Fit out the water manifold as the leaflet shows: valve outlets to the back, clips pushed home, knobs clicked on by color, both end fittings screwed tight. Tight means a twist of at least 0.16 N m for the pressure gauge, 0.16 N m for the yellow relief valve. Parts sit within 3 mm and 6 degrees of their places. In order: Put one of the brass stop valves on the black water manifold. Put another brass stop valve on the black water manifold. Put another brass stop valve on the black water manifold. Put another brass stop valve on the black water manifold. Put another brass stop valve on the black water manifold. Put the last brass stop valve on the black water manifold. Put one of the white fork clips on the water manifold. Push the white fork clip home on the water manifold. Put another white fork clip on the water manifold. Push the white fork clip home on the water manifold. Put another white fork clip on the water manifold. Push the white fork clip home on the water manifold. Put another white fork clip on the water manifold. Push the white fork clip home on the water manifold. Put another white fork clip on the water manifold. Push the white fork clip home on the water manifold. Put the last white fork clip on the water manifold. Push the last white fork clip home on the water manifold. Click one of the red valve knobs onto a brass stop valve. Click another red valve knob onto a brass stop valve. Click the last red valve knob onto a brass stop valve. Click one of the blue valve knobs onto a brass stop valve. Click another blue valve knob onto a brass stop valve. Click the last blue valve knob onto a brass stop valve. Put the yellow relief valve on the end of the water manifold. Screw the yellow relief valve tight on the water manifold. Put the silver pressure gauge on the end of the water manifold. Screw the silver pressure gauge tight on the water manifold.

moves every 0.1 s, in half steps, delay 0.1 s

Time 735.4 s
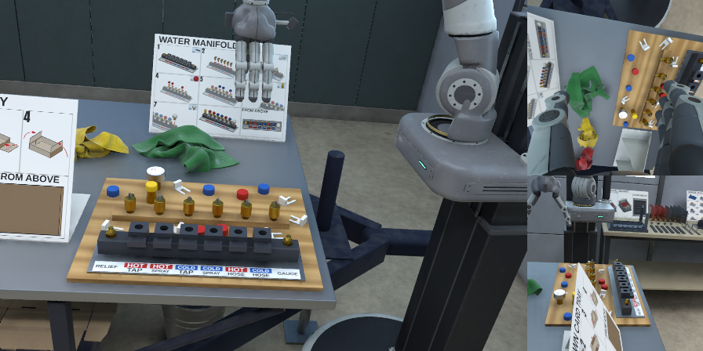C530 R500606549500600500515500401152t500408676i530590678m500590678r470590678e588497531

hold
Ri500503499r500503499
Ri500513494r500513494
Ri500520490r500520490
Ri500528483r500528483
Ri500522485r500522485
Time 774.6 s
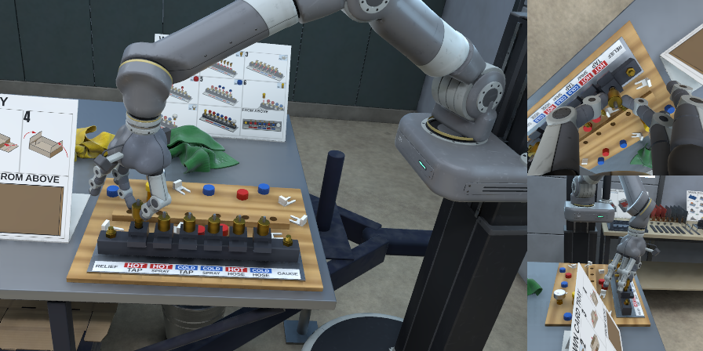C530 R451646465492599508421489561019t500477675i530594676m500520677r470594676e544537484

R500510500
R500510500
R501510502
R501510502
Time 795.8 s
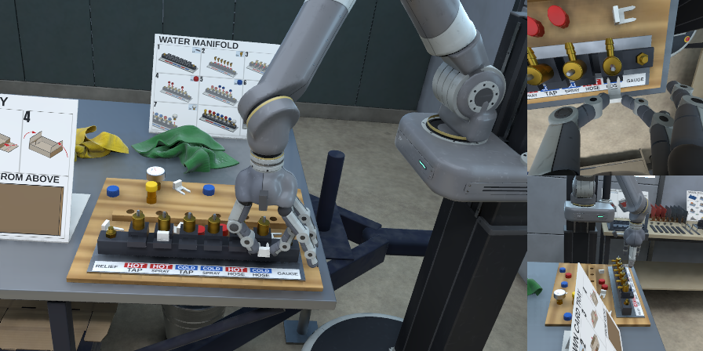C530 R514655453508600499599492492018t500479675i530594676m500520677r470594677e556515504

R499500511
R500500513
R500500513
R499500511
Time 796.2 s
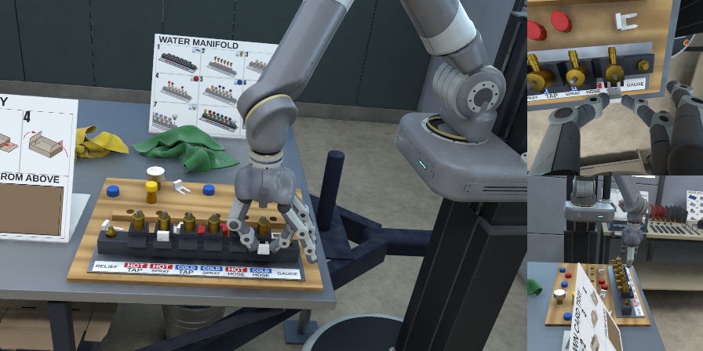C530 R514656456508600499599492493018t500479675i530594676m500520677r470594677e556515505

R497500510
R499500508
hold
hold
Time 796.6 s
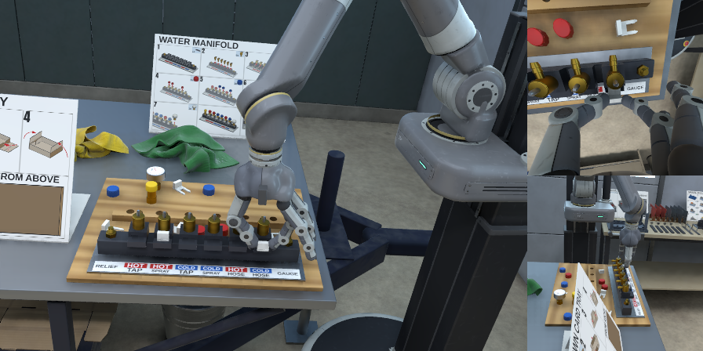C530 R513656458508600499599492493018t500479675i530594676m500520677r470594677e556515506

hold
R500498500504498499500t500505498m500492497
R500498500507498499500t500501500m500499500
R500500497506500501500t500499500m500501500
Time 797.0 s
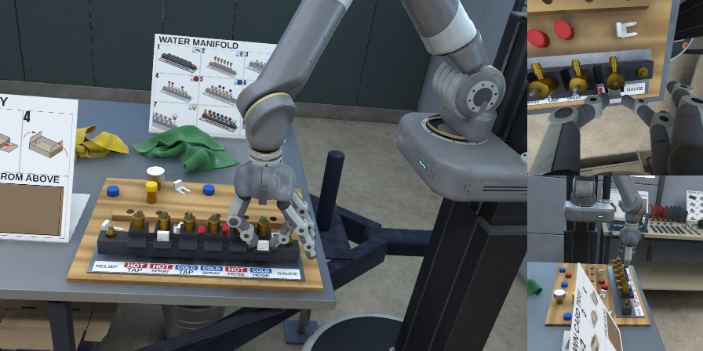C530 R514655458509600501599491493019t500479676i530594676m500521677r470594677e556515506

R499498498t500497500m500502500
R500484500t500496500m500503500
R500470500502502499500
R502454499502510499500t500497500i500507497r500507497
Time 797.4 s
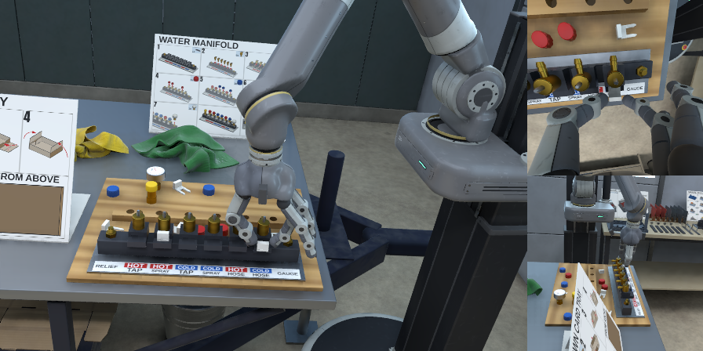C530 R513653458508600503599492493025t500475676i530594676m500524678r470594677e557514504

R499448498500522500500i500516491r500517491
R496462498498546501500t500498500i500517491m500501500r500523486
R493484495498572501500i500516490r500519487
R494496492500588500500i500514490r500512491
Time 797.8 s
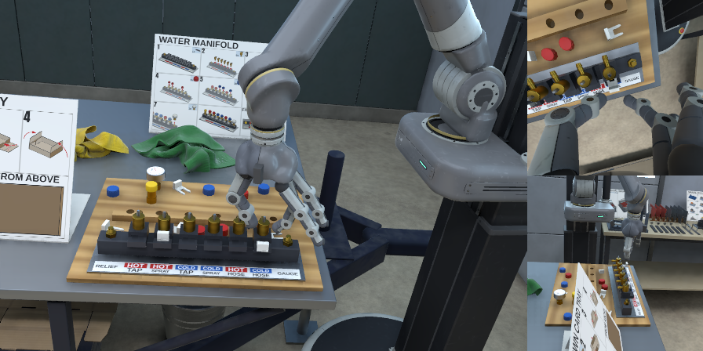C530 R513644457508600500594492466029t500473676i530610668m500525678r470613666e563510506

R494498489500594500500i500512491r500508493
R494500492500596503500
R494500492500598503500i500504496r500503497
R494500489500598503500r500502498
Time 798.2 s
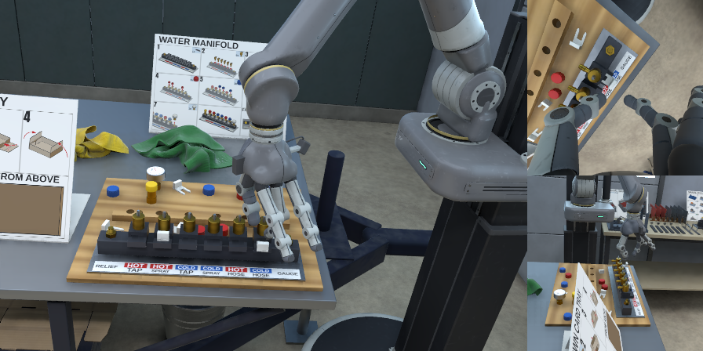C530 R511644455505600495547493412030t500472676i530624658m500525678r470623658e566508502

R494498489500598503500i500501499
R493498491501598502500e525494467
R494500492500598500500e524498463
R494504489501596502500
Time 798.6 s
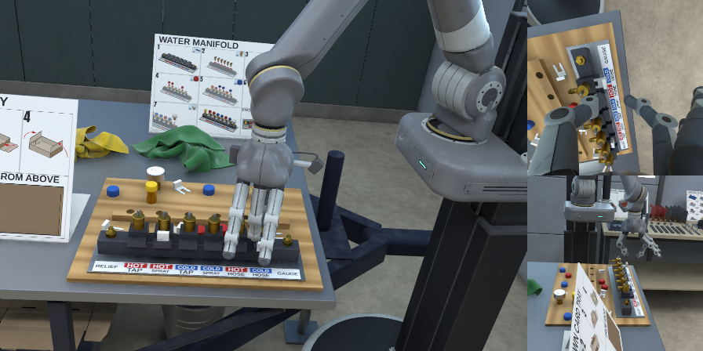C530 R510644453500600493473494404030t500472676i530625657m500525678r470624657e570507496

R494510489501596502500
R494530489501594502500
R494552489502586499500
R494552492502564499500
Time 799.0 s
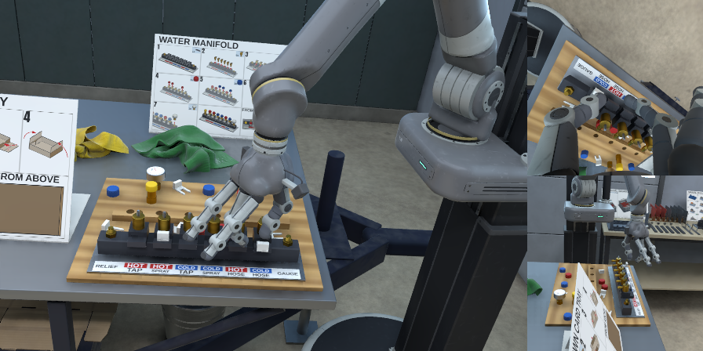C530 R508649451496600496416494446030t500472676i530625657m500525678r470624657e573509487

R498538497501540502500
R500518500500518503500
hold
hold
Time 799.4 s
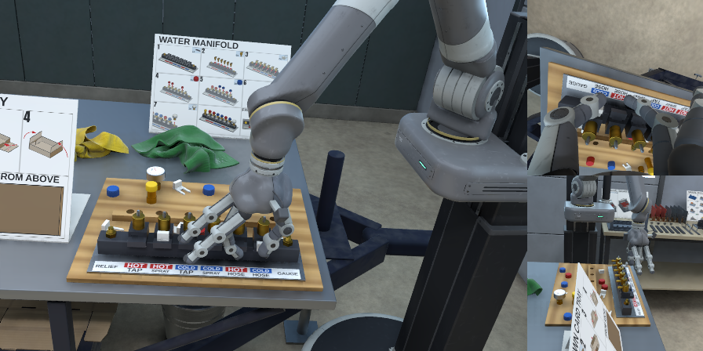C530 R508656450495600498405494470030t500472676i530625657m500525678r470624657e571513479

R498500501500500500500
R501500504
R500500510
R499500511
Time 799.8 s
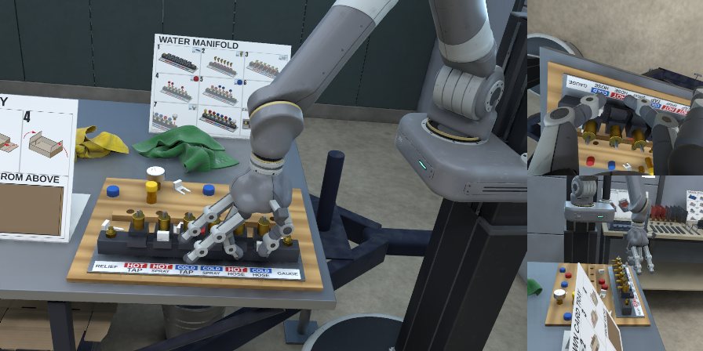C530 R508656450495600498405494470030t500472676i530625657m500525678r470624657e571513480

R499500511
R502500512
R502500512
R500500513
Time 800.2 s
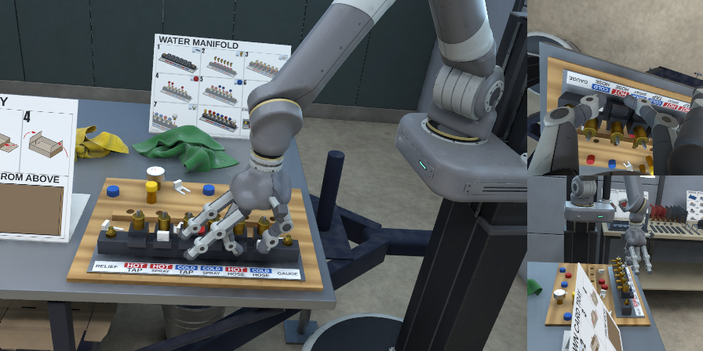C530 R508656453495600498405494470030t500472676i530625657m500525678r470624657e571513481

R499500511
R499498511
R499498511
R499500511
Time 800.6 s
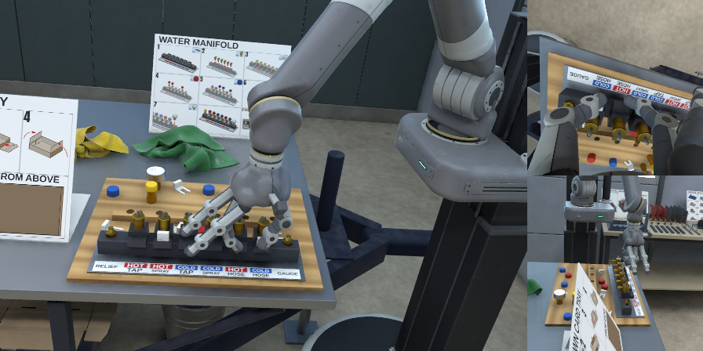C530 R507656455495600498405494470030t500472676i530625657m500525678r470624657e571512482

R499500508
R499500506
hold
hold
R500498497
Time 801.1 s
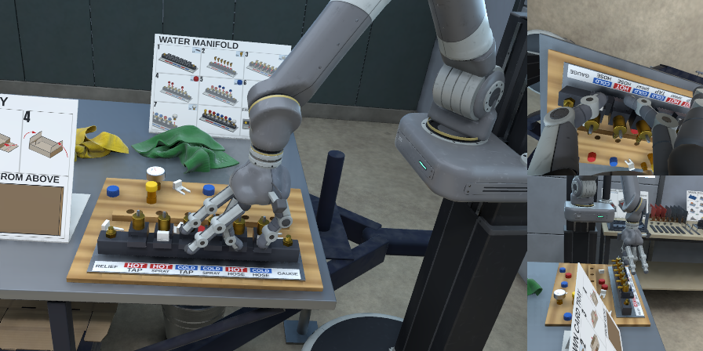C530 R507656457495600498405494471030t500473676i530625657m500525678r470624657e571512483

R501492492t500502500m500497500
R501480494t500503499i500499501m500496499r500499501
R497464502500496500500t500506498i500494505m500491497r500495504
R486438521500482500500t500502500i500500499m500499500r500501500
